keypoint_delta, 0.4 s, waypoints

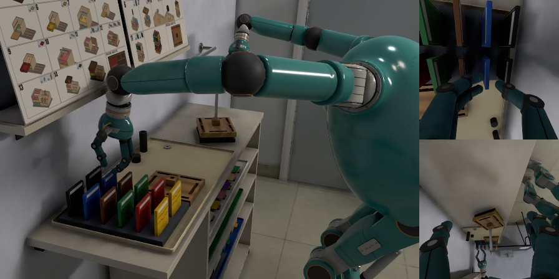R 115 437 1672, -17 82 -54, 95 -1 -30, 126, tips 0 -75 146, 12 74 147, -12 74 147. L -241 499 965, -19 98 6, -93 -20 31, 20, tips 0 19 146, 12 -18 147, -12 -18 147. Base. Camera 611, 1 40 92, 100 -3 0

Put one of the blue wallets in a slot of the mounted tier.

R500500500500500501500500501 L498500498495498502503501500t500500500i500500500m500500500 B500500500
